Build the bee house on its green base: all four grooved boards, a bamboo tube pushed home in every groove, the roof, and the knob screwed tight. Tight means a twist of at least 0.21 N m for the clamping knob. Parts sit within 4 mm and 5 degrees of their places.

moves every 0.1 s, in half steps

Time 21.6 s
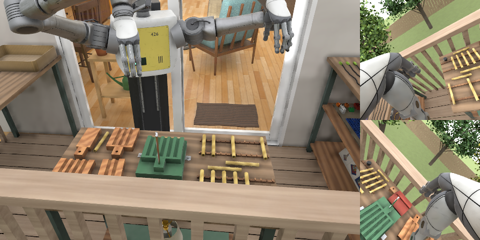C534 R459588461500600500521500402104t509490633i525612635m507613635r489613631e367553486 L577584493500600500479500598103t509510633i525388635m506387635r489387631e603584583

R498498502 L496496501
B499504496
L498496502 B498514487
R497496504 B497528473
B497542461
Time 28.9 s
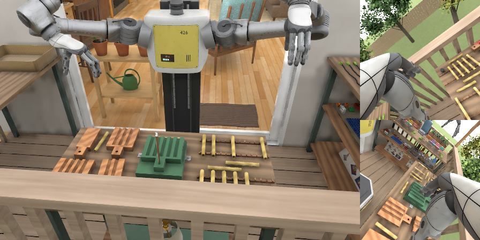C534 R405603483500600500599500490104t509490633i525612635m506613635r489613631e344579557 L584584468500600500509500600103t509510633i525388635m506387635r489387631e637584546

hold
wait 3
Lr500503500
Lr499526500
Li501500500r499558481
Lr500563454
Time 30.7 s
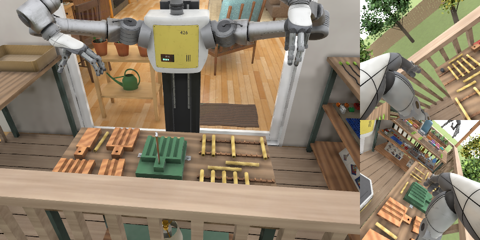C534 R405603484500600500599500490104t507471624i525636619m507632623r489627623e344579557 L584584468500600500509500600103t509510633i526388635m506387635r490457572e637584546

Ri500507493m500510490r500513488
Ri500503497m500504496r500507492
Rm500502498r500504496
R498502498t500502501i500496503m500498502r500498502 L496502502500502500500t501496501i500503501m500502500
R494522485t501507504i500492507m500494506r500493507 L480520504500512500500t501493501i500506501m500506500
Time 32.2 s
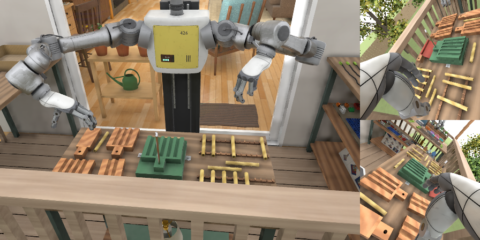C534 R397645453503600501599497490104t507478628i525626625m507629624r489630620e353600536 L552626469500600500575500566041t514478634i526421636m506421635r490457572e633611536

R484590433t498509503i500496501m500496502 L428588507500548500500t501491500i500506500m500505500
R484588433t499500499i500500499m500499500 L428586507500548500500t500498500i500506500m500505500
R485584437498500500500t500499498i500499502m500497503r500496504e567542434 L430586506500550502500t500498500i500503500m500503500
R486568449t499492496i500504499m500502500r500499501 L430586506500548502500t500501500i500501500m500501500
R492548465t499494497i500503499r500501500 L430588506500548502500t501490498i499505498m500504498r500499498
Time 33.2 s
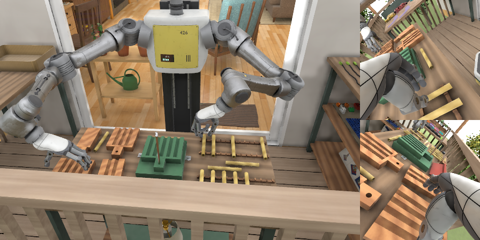C534 R392671434505600500599495490104t507474625i525629624m507629625r489630621e370613519 L518669471501600500600499492016t516465633i525433634m506432634r490456570e609639518

R502494504 L494504503r500500501
R502494504
hold
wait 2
L502496502
L502494502
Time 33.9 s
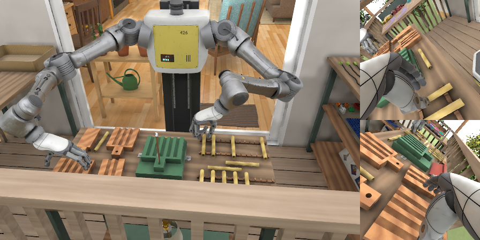C534 R392671434504600500599496490104t507474625i525629624m507629625r489630621e370613519 L517670471501600500599499490022t515469635i526430635m507430635r490456571e609640517

hold
hold
hold
L500518502
L502540500t501496499i500501500m500501500
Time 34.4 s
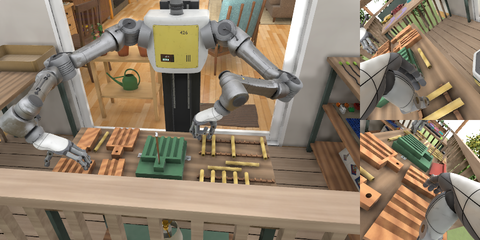C534 R392671434504600500599496490104t507474625i525629624m507629625r489630621e370613519 L517672471501600500599499490022t515469635i526430635m507430635r490456571e609640518

L502550500t501493499i500504500m500505500
L502544500498502500500t501494500i500505500
L500526502i500505500m500505500
L500510502t500497500i500505500m500505500
Lt500501500i500505500m500505500
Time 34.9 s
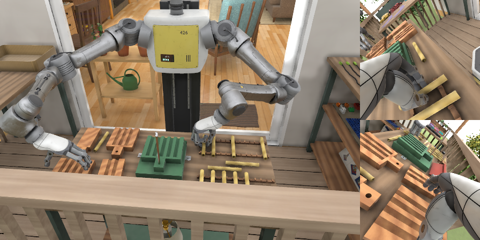C534 R392671434504600500599496490104t507474625i525629624m507629625r489630621e370613519 L518680471501600499599499489011t516463635i526436636m507436636r490456571e608645520

Lt500497499i500501499m499501499
Lt501492498i499501499m499501499r500500499
Lt501487496i499503498m499503498r500500497
L500494502t501487496i499505498m500504498
L500480504t501489497m500505498r500500497
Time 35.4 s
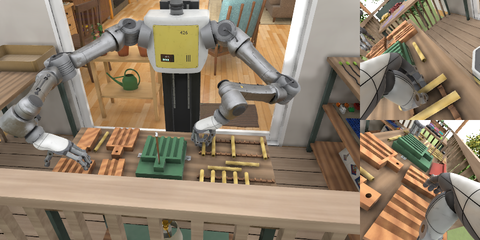C534 R392671434504600500599496490104t507474625i525629624m507629625r489630621e370613519 L518680471501600500599499489009t517461634i526436635m507436635r490456569e608645520

L498464502t501490497i499506498r500500497
L484452500t500490497r500500497
L464450498t500490497r500500497e466494468
L435450494502500500500t500490497r500500497
L414452492t500490497r500499497
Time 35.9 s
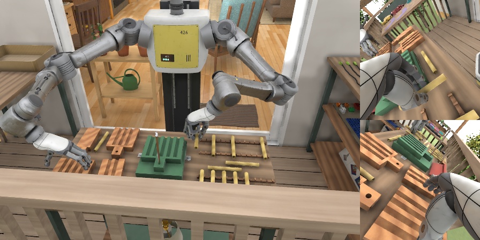C534 R392671434504600500599496490104t507474625i525629624m507629625r489630621e370613519 L508669470501600500599499489009t517462634i526436635m507436635r490456564e603642513

L400466490t500490497r500499497
L396480490t500490497
L394490490500500500500t500490497r499499498
L394492490t500490497
L394492488t500490497r500498499
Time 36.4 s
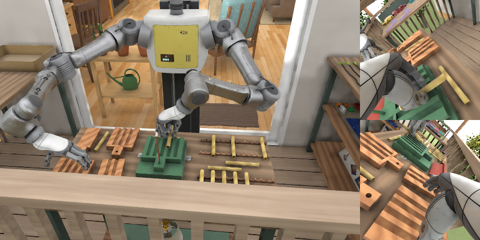C534 R392671434504600500599496490104t507474625i525629624m507629625r489630621e370613519 L481665467502600501599498489009t517462634i526436635m507436635r489455561e580640500

L398494490500500500500t500490497
L417494494t500490497
L439494495t500490497m500506498
L470496498t500490497
Lt500490497
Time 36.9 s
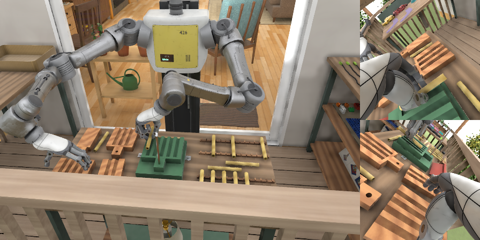C534 R392671434505600500599495490104t507474625i525629624m507629625r489630621e370613519 L464664465502600502599498489009t517462634i525436635m507436635r489453560e563638494

Lt500490497
Lt500490497m499505497
Lt500490497i499505499
Lt499490497
L502502500t499490497
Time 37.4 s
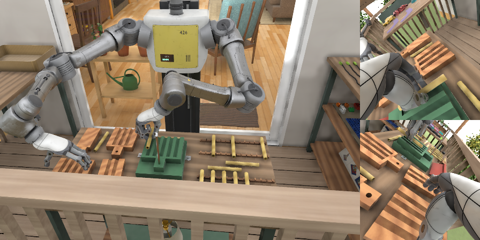C534 R392671434505600500599495490104t507474625i525629624m507629625r489630621e370613519 L464665465502600501599498489009t517462634i525436635m507437635r489453560e563638495

L503512494498502500500t499490497
L505516489498504500500t500495498i500503499m500503499
L504512485t500499500i500500499m500500501
L503506488t500501500i500499500m500499500
L501500494498500500500
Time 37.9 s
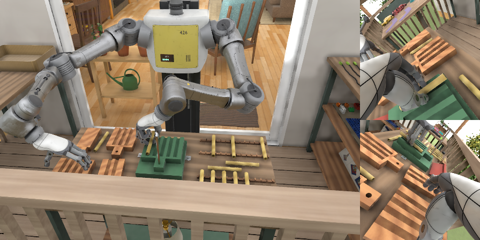C534 R392671434505600500599495490104t507474625i525629624m507629625r489630621e370613519 L465668461502600501599498487012t516463634i526435635m507435635r489453560e563639495

Lt500501499i500499500m500499499
Lt500501500i500498500m500499500
Lt500502500i500497500m500497500
Lt500502500i500498500m500498500r500501501
Lt500502500r500502505
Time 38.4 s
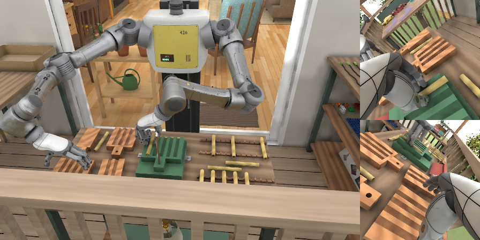C534 R392671434505600500599495490104t507474625i525629624m507629625r489630621e370613519 L465668461502600500599498487017t516465634i526432635m507433635r489454561e563639495

L502490502r500501506
L502478502r500501506
L502472504500496500500t500503500i500498500m500497500r500501506
L505478507498490502500
L512486515495476505500r500501503
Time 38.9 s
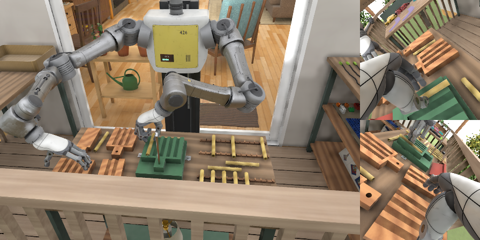C534 R392671434505600500599495490104t507474625i525629624m507629625r489630621e370613519 L465664462501600499600499492022t515468634i526430635m507430635r489456570e563638494

L519494524493460509500
L522498534491448511500
L522500536491444513500
L521500538489442513500e520572548
L522500536489440511500e506576550
